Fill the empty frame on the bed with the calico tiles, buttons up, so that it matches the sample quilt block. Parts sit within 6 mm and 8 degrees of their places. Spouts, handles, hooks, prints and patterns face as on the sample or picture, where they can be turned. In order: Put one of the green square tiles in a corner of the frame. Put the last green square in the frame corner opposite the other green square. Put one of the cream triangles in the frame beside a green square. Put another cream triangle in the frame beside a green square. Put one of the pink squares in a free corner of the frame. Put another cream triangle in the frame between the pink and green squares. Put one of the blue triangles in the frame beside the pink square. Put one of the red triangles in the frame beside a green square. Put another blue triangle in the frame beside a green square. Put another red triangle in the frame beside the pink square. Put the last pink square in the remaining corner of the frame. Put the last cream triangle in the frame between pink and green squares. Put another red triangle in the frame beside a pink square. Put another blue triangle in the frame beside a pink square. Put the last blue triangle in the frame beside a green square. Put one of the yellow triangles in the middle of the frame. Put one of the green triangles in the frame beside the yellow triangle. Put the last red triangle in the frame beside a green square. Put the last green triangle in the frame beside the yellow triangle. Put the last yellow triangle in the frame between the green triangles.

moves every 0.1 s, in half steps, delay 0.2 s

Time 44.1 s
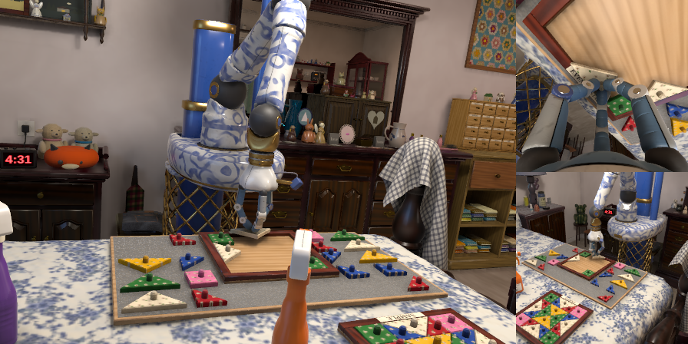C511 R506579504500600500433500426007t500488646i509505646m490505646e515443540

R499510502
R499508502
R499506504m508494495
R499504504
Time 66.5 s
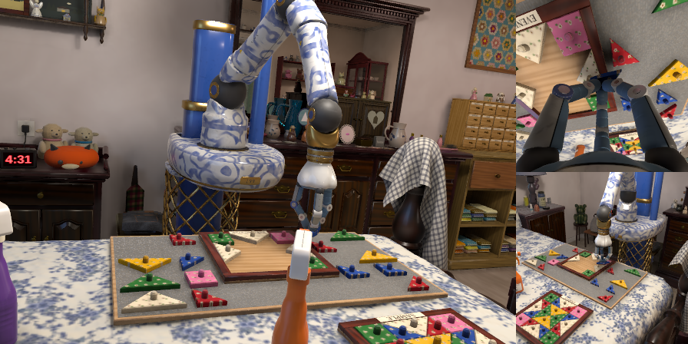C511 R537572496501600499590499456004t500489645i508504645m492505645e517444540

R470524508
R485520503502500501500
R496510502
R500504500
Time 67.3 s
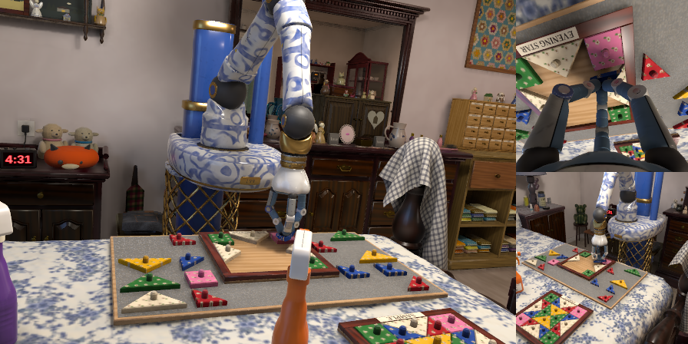C511 R525578499500600500590500457004t500489645i508504645m492505645e512444537

hold
R500500500i496498498m505496497
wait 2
R500502500500502500500
R501506498500506500500
R503510500500508500500
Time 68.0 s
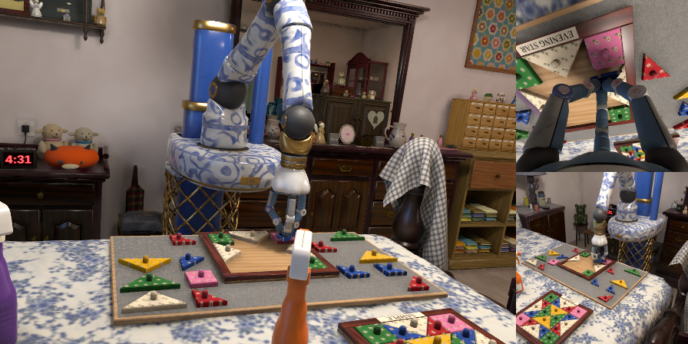C511 R525578499500600500590500457004t500489646i508505645m492505645e512444536

R503510500500506500500
R500510500
R500510500
R502510501
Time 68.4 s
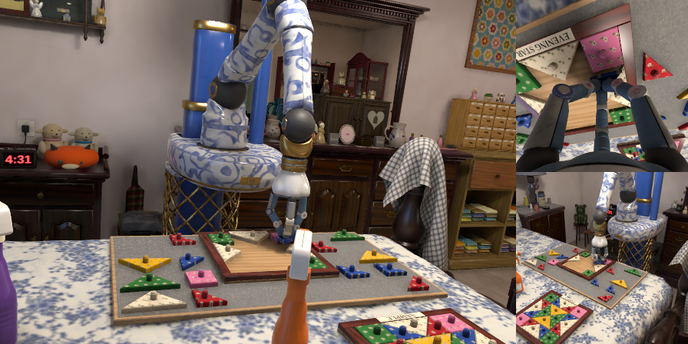C511 R525580499500600500588500453004t500489646i508505645m492505645e513445536

R503508503
R505504504
R505502504
hold
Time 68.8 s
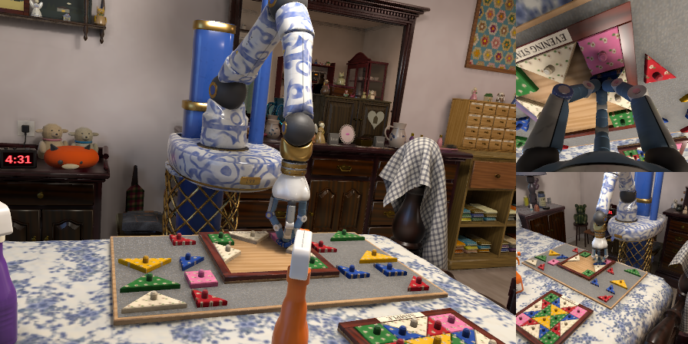C511 R526582499500600500588500453004t500489646i508505645m492505645e514447535

hold
hold
Rt500503499i498499499m503498498
Rt500501500i499500500m501500500
Rt500499500i501500500m499500500
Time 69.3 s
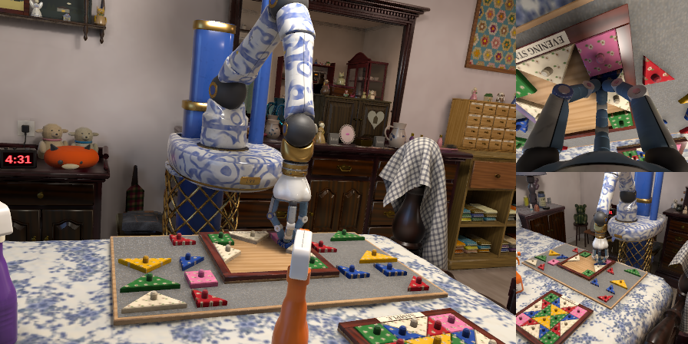C511 R526582500500600500588500453004t500489646i508505645m492505645e514447535

Rt500498500i501501500m499501500
Rt500498500i502501500m498501500
Rt500497500i503502500m498501500
Rt500493500i508505500m493504500
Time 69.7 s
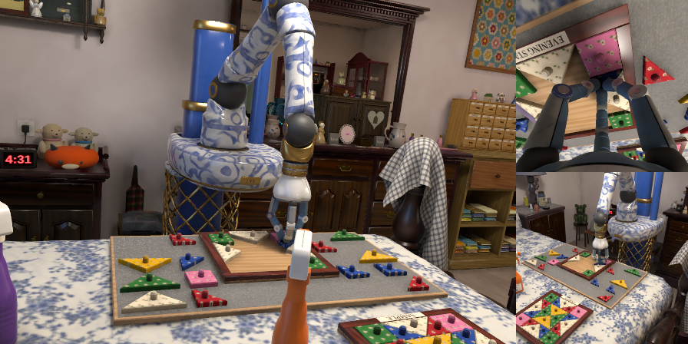C511 R526582500500600500588500453006t500488646i509505646m491505646e514447535

Rt500488500i512507500m489507500
Ri511506501m490506501
Rm493504501
hold
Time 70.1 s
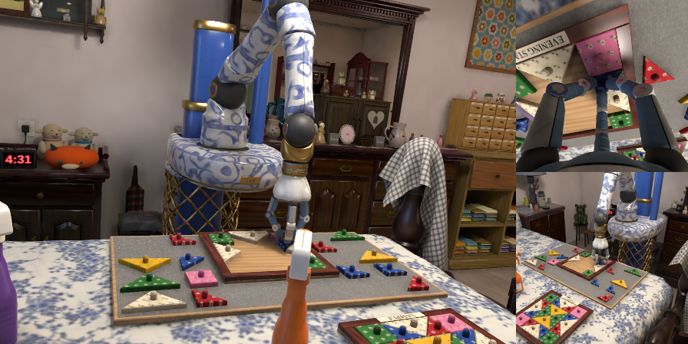C511 R526582500500600500588500453021t500480646i515509646m485509645e514447535

hold
R500496500
R500484500
R502472501
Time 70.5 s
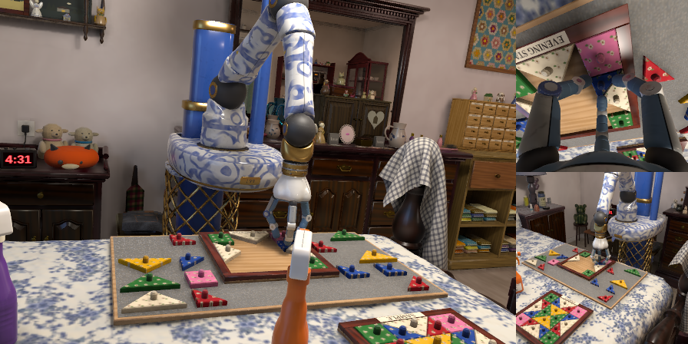C511 R526582500500600500588500453035t500474646i522513647m478513646e514447535

R505464504500504500500
R513464503500510500500
R529476506500522500500
R548488508500534500500
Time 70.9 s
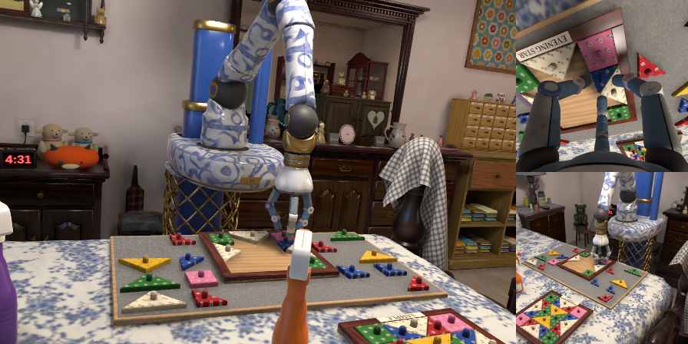C511 R527576500500600500587499451035t500474646i522513647m478513646e513444538

R564496511500546500500
R571500512500550500500
R565506512501546498500
R552512509501536498500
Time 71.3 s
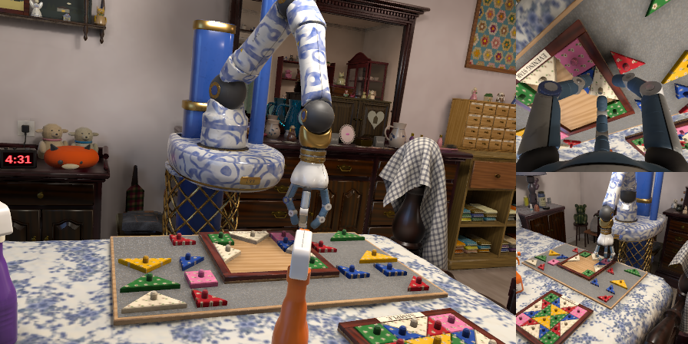C511 R538574502500600500571500430035t500474646i522513647m478513646e519443543

R535516505498524499500
R520516504498514499500
R509512502
R503508500500502500500
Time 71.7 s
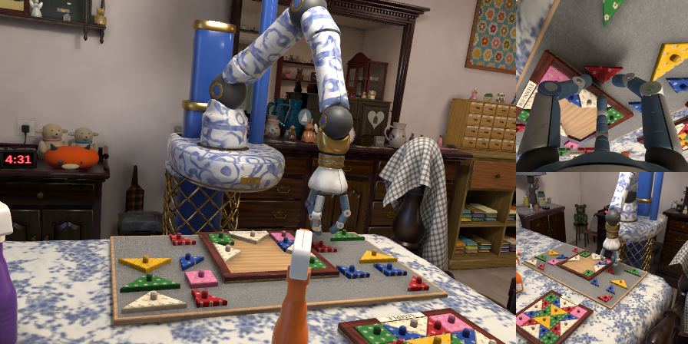C511 R547576504500600500552500415035t500474646i522513647m478513646e527447547

R500504500
hold
hold
hold
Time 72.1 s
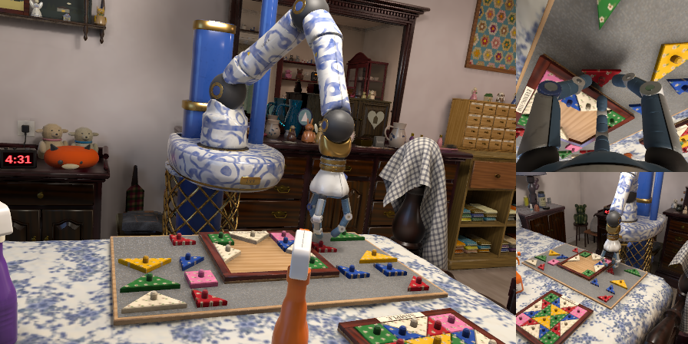C511 R548578504500600500551500414035t500474646i522513647m478513646e529449547

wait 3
R498520499t500503500i496498500m503498500e509514492
R497538497t500509500i491495500m508495500e514524483
R497532497t500511500i490494500m510494500e510520485
R498514499t500511501i491494500m510495500e504508493
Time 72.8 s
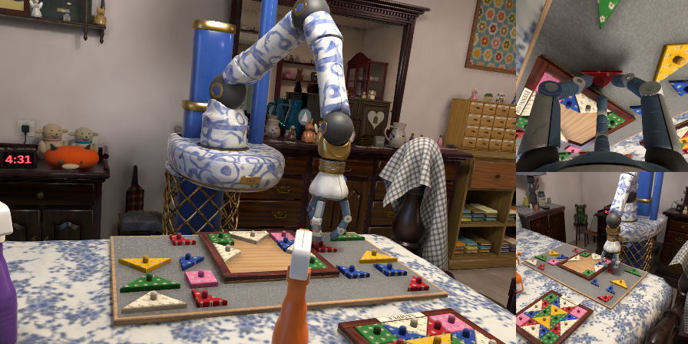C511 R548581504500600500551500414032t500476646i521512647m479512646e529450546

Rt500502499i496498498m504498498e500502497
Rt500505498i492495496m508496496
Rt500501500i499500500m500499500
R500496500t500504499i496498499m503498499
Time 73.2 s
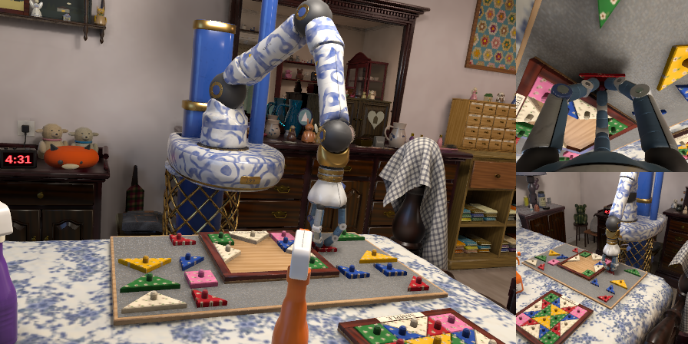C511 R548584503500600500551500414010t500486646i511506646m489506646e531452544

R500488500t500504499i495498498m505497498
R498478499
R495468496
R492462491m504498498
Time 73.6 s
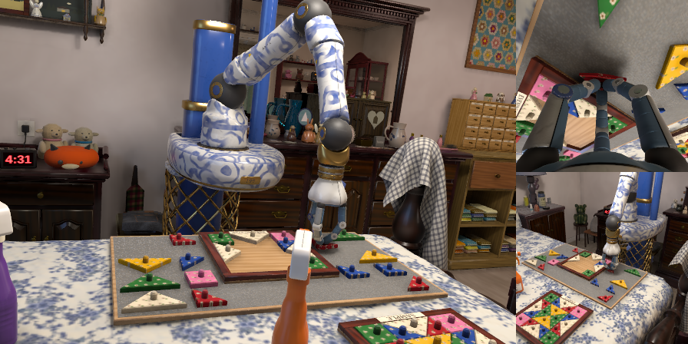C511 R548582503500600500551499414005t500489645i508505645m491505645e530452544

R481460476500498500500
R468462460500496500500
R455476442500494500500
R447492432500492500500
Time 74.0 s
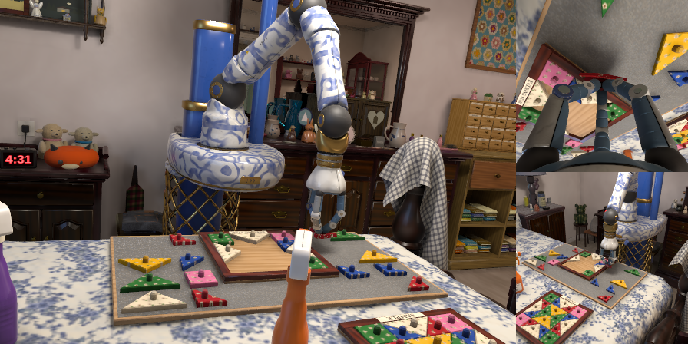C511 R545574500501600499552499414004t500489646i508505645m491505645e527447546

R449504437502494501500
R457512446500496500500
R469520462500496500500
R481524476
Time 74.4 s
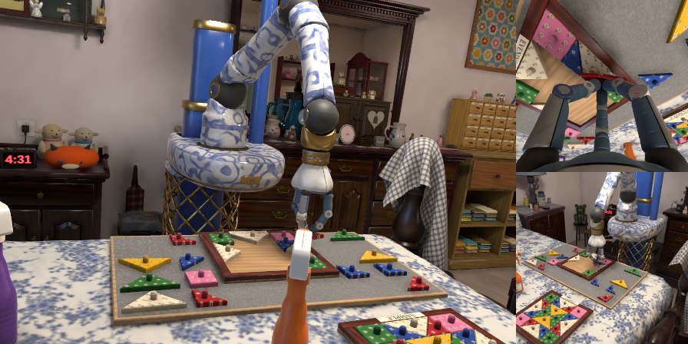C511 R535573487500600500555500417004t500489646i508505645m491505645e521448539

R491518490
R497510497
R500504500
R500502500
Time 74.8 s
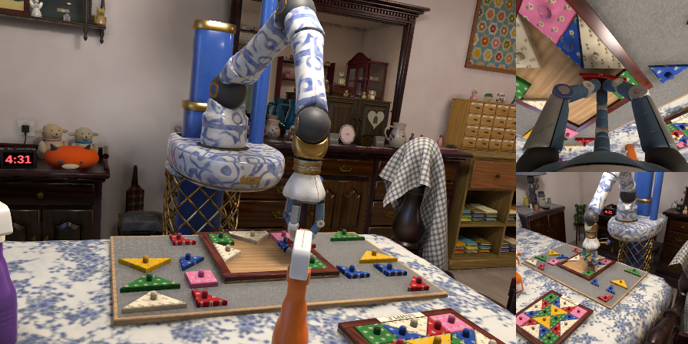C511 R531577482501600500557500418004t500489646i508505645m491505645e519452533

hold
R500500500
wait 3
R500502500500494500500
R500508500500486500500
